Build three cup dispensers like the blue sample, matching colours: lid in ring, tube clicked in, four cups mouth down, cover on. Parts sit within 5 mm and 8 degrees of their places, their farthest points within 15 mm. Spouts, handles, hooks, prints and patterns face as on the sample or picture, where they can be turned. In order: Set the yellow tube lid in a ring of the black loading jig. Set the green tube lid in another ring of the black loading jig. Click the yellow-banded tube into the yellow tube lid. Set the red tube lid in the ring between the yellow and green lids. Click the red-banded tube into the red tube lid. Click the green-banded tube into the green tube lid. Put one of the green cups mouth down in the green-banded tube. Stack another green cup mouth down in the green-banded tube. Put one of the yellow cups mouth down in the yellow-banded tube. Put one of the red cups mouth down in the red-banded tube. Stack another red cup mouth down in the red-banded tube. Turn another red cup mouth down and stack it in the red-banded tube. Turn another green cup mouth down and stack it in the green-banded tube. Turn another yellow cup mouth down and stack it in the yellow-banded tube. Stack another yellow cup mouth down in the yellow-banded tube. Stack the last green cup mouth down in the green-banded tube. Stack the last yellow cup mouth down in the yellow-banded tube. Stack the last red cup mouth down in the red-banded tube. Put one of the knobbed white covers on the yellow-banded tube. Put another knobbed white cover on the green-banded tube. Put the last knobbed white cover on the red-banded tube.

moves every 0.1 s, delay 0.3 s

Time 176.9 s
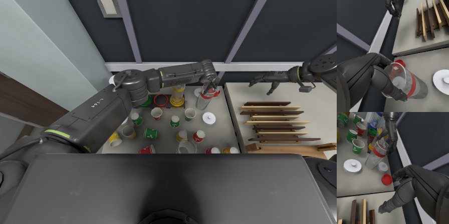C563 R614612339500600500423500564081t512492604i518586605m503586605r489587602l477585587e626554254 L558624349500600500421500439074t513506604i518417606m503421605r490423602l477423591e470570308 E500563

R486515515500522500500t500498499l500503498 L472445483t501468502i499515501m501511499
R486517516500522500500i500501500l500503498 L461452477
R485518517500522500500 L452463473
R485518517501522500500 L446470471
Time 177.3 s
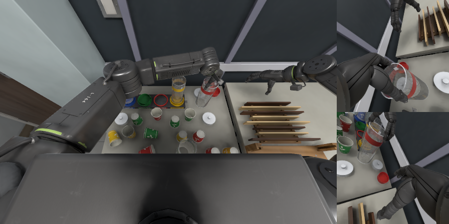C563 R611614344500600500438500579081t512485601i518594601m503594602r489595599l477590584e626554255 L553607347500600500421500439075t513507604i518418606m503422606r490424602l478426592e461562313 E500563

R485518517501523499500 L442476472e443489501
R485518518501523499500 L439480473e439491496
R485519519501523500500 L437483476e440491492
R484520520501522500500e490512523 L436486479e440494487
